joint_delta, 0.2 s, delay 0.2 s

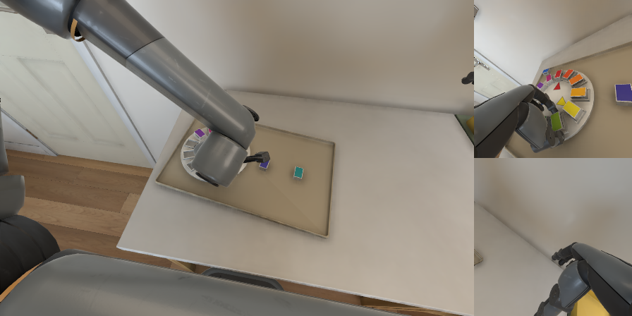R joints 2 88 21 118 81 -78 28, 518 -418 1025, 0 0 -100, 100 0 0, 96, tips 17 -13 122, 29 106 123, 6 107 125, -18 107 121. L joints 122 48 -121 131 -110 71 -40, 397 114 810, 1 0 -100, -85 -53 -1, 17, tips 17 -22 123, 26 -69 125, 6 -44 67, -13 -41 59. Torso joints 532. Camera 121 12 1276, 57 10 -82, 17 -99 0

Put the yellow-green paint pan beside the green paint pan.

L499499500500499499501505t500504500i500496500m500500501r500500500
